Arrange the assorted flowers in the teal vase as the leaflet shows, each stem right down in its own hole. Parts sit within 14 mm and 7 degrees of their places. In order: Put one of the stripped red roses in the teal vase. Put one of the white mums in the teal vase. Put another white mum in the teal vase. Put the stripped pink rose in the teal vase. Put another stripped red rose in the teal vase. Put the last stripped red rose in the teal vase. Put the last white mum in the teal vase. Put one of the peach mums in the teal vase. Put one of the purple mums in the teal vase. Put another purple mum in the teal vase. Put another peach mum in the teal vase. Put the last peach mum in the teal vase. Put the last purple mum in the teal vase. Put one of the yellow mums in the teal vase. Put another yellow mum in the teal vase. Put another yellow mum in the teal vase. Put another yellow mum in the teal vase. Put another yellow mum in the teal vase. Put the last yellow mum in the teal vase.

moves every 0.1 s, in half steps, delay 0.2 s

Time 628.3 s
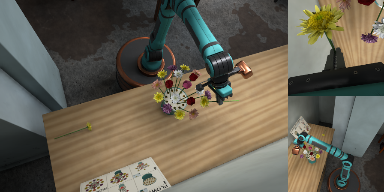C567 R609696327540585465472547584004

hold
hold
hold
R500504517499502512500
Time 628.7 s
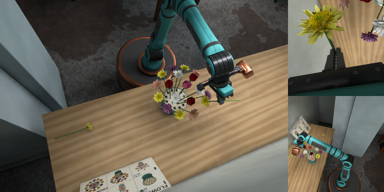C567 R610696327540585465472547584004

R502510533498502528500
R503518556497506547500
R504524571496506563500
R505528584495510574500
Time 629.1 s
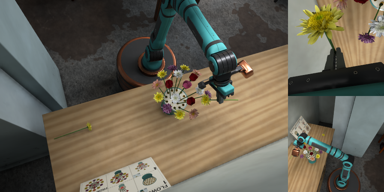C567 R610697330532588465469545584004

R505530591493510580500
R504530593492512585500
R504528593491514586500
R500526588490516585500
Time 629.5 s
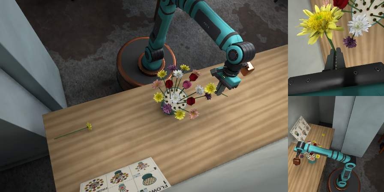C567 R610702341499592462458534584004

R499526579487516586500
R491526566484516586500
R484528555482518585500
R476532542480518586500
